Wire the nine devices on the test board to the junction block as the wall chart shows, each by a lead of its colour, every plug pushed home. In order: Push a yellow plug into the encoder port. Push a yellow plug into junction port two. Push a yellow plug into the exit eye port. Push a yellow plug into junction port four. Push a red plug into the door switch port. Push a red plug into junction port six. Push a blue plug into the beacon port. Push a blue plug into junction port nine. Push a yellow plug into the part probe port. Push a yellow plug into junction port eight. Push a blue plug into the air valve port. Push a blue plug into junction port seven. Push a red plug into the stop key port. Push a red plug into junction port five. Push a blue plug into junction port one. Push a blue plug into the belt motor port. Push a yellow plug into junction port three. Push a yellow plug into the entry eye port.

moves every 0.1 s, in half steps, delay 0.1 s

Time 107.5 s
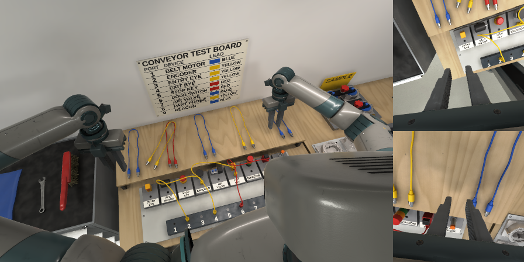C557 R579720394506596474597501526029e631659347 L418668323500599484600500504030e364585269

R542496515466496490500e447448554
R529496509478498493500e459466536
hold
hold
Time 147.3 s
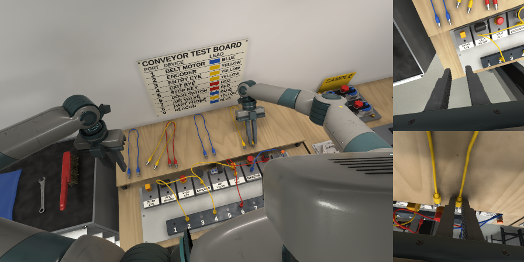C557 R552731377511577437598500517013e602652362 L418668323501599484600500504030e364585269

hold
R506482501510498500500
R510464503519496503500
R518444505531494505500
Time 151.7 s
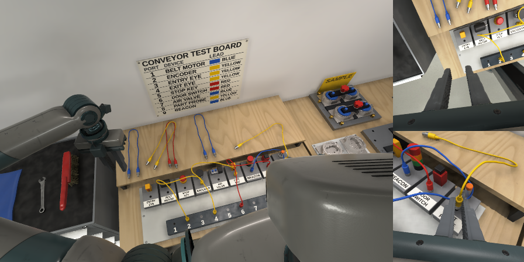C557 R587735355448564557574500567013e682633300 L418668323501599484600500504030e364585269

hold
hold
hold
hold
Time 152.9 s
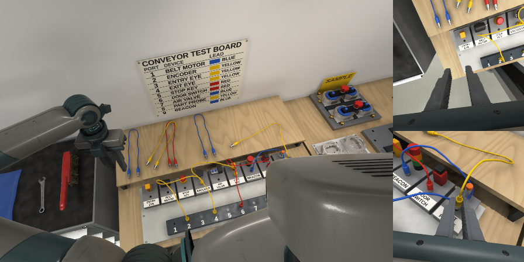C557 R587735355448564557574500567013e682633300 L418668323501599484600500504030e364585269

hold
hold
hold
hold
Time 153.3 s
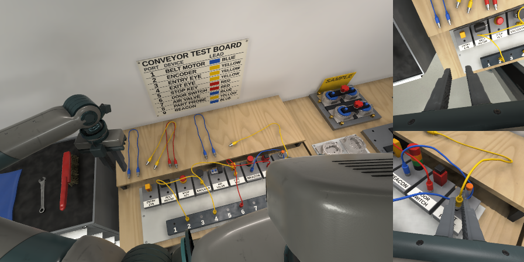C557 R587735355448564557574500567013e682633300 L418668323501599484600500504030e364585269

hold
hold
hold
hold
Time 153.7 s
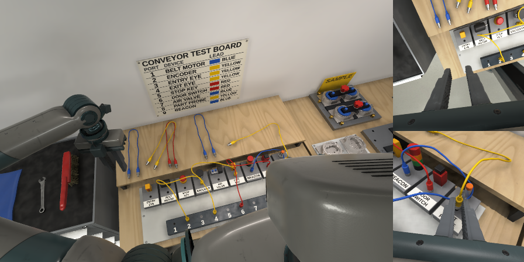C557 R587735355448564557574500567013e682633300 L418668323501599484600500504030e364585269

hold
hold
hold
hold
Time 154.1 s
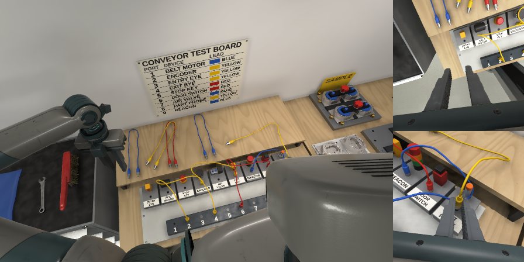C557 R587735355448564557574500567013e682633300 L418668323501599484600500504030e364585269

hold
hold
hold
hold
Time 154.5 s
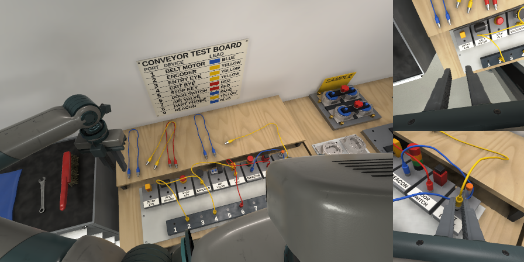C557 R587735355448564557574500567013e682633300 L418668323501599484600500504030e364585269

hold
hold
hold
hold
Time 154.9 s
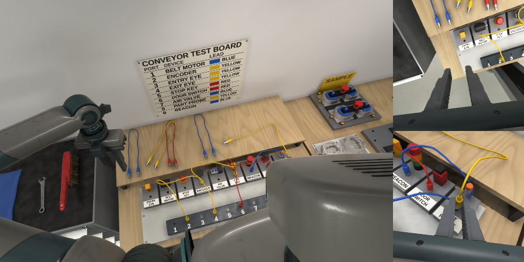C557 R587735355448564557574500567013e682633300 L418668323501599484600500504030e364585269

hold
hold
hold
hold
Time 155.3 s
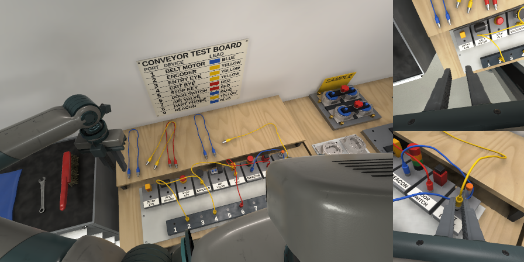C557 R587735355448564557574500567013e682633300 L418668323501599484600500504030e364585269

hold
hold
hold
hold
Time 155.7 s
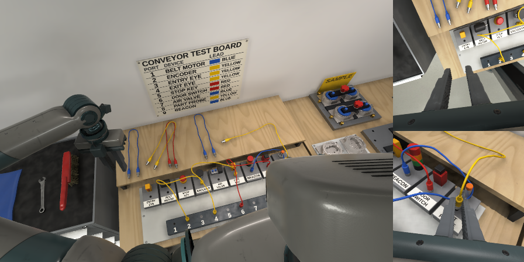C557 R587735355448564557574500567013e682633300 L418668323501599484600500504030e364585269

R499502498
R499506498
R499510498
R499512498
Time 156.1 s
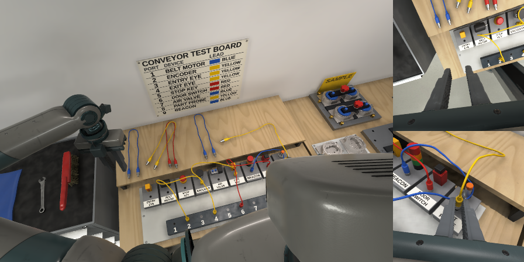C557 R587736355448564557574500567013e681634300 L418668323501599484600500504030e364585269

R499512498
R502512499
R500514500
R500516500
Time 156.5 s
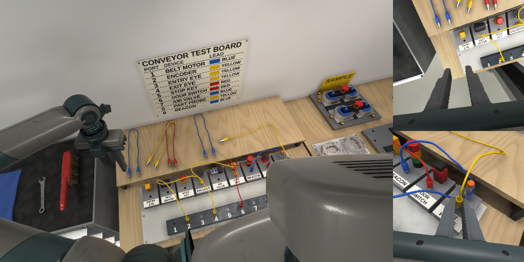C557 R587738355448564557574500567013e681635301 L418668323501599484600500504030e364585269

R500518500
R500520500
R500520500
R500516500497500500500
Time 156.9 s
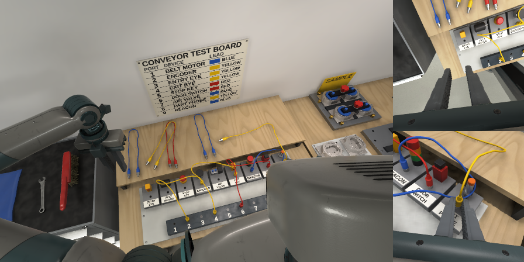C557 R587740355448563558574500567013e680637300 L418668323501599484600500504030e364585270

hold
R500510500
R500506500
R500500500
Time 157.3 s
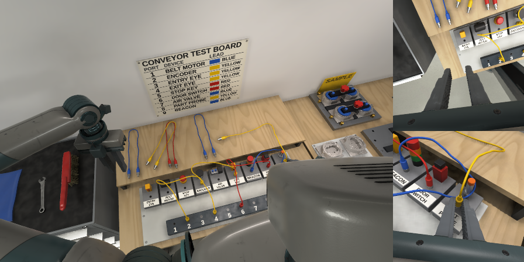C557 R587740355448563557574500567013e680637300 L418668323501599484600500504030e365585270

R500496500
hold
hold
hold
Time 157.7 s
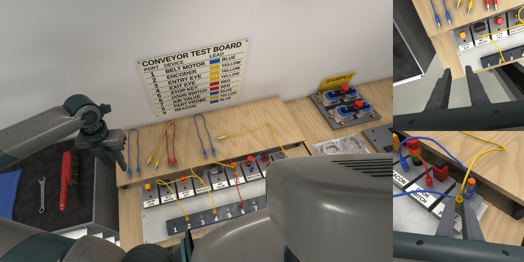C557 R587740355448564556574500568013e681636301 L418668323501599484600500504030e364585270

hold
hold
hold
hold
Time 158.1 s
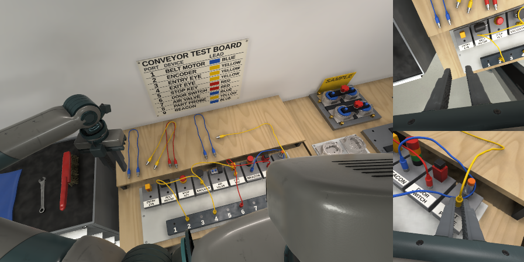C557 R587740355448564556574500568013e681636301 L418667323501599484600500504030e364585269

hold
hold
hold
hold
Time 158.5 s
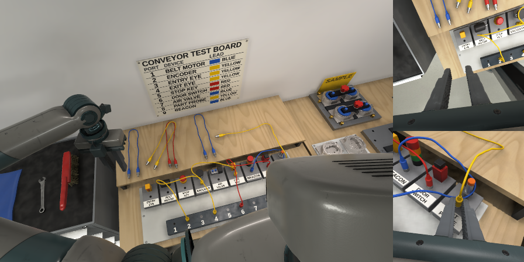C557 R587740355448564556574501568013e681636301 L418668323501599484600500504030e364585269

hold
hold
hold
hold
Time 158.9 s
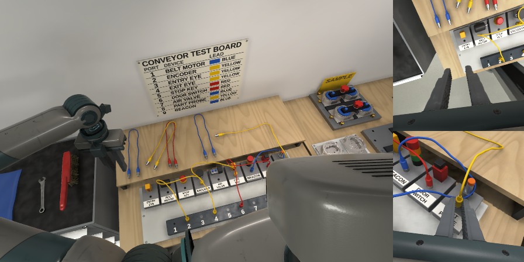C557 R587740355448564556574501568013e681636301 L418668323501599484600500504030e364585269

hold
hold
hold
hold
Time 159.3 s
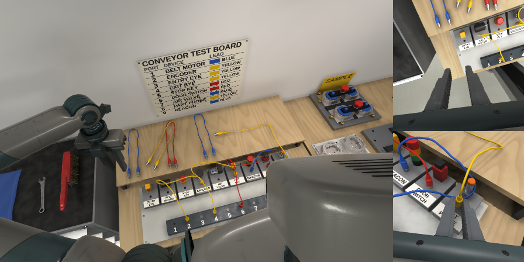C557 R587740355448564556574501568013e681636301 L418668323501599484600500504030e364585269

hold
hold
hold
hold
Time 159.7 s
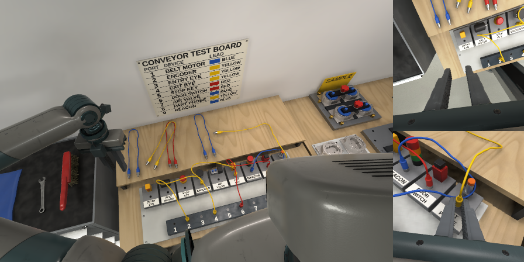C557 R587740355448564556574501568013e681636301 L418668323501599484600500504030e364585269

hold
hold
hold
hold
